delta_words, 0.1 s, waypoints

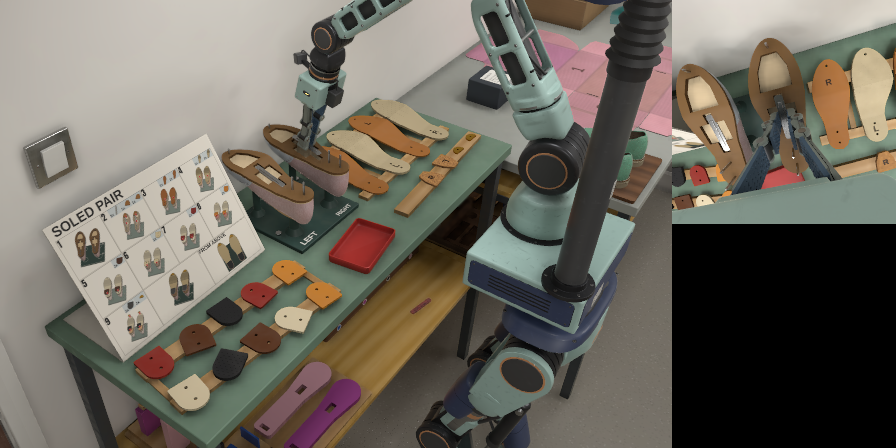R -64 838 1359, -21 97 15, 60 0 80, 13. Base. Camera 1006, 0 62 78, 100 0 0

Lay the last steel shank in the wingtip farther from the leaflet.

R left 1 down 6 close 4 B500500500
